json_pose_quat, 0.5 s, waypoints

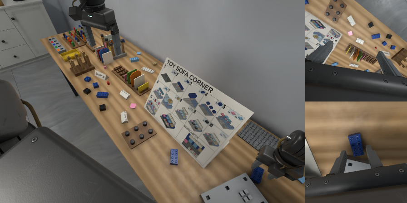R 474 -236 56, 0 0 -100, -16 -99 0, 48. L 460 435 383, 0 0 -100, 0 100 0, 110. Base. Head 30 49. Camera 118 39 647, 57 33 -75, 50 -87 0
{"right": {"position": [0.474, -0.236, 0.056], "rotation": [0.001, 0.997, -0.082, 0.002], "gripper": 0.048}, "left": {"position": [0.460, 0.435, 0.383], "rotation": [0.000, 0.000, -1.000, 0.000], "gripper": 0.110}, "base": [0.000, 0.000, 0.000], "head": [0.524, 0.849]}

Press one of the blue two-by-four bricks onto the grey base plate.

{"right": {"position": [0.474, -0.236, 0.021], "rotation": [0.000, 0.997, -0.076, 0.001], "gripper": 0.008}, "base": [0.000, 0.000, 0.001]}
